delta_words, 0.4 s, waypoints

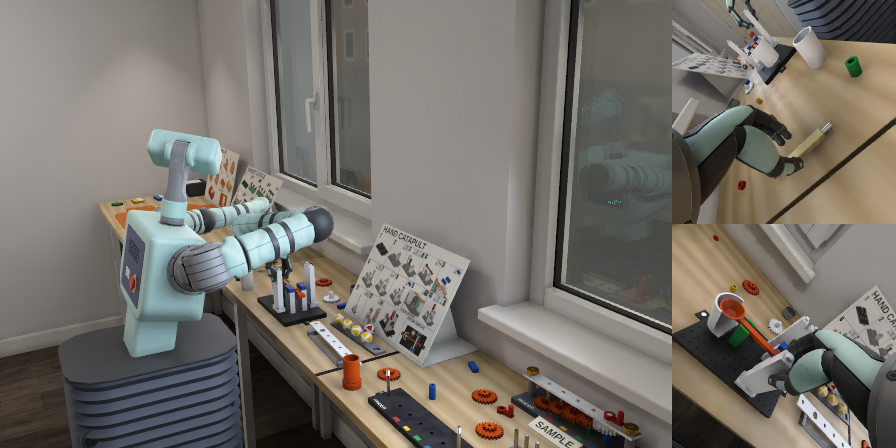R -201 688 1854, -5 100 -1, 88 5 47, 11, tips 13 29 104, 20 53 104, 3 52 103. L -270 778 2283, 0 100 0, -46 0 89, 29, tips 12 -19 105, 18 -60 105, 4 -60 105. Base. Camera 816, -1 27 96, 100 3 0

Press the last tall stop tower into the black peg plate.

R left 1 down 4 tipaway 0 close 11t500510497i498497499m501500501 L close 1t500500500 B500500500
